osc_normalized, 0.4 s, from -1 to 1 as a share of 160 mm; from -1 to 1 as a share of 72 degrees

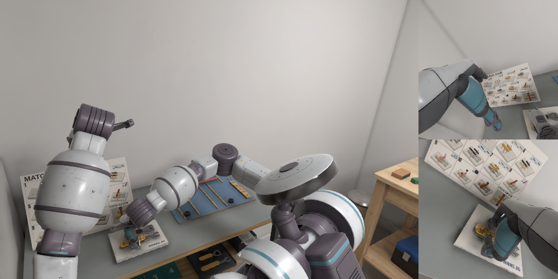R 668 282 38, 1 0 -100, 96 -27 1, 14, tips 24 33 134, 26 81 135, 9 54 87. L 659 397 449, 24 -8 -97, -97 -4 -24, 119, tips 22 14 152, 30 -130 154, 6 -130 154. Base. Camera -163 690 884, 64 -65 -40, -70 -71 3

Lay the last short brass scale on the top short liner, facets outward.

[0.064, -0.118, 0.235, -0.008, 0.005, 0.007, 0.75, 0.001, 0.011, 0.000, 0.003, 0.006, -0.001, 0.000, 0.003, 0.021, 0.000, 0.000, 0.000, 0.000, 0.000, 0.000, -1.00, 0.000, 0.000, 0.000, 0.000, 0.000, 0.000, 0.000, 0.000, 0.000, 0.000, 0.000, 0.000]
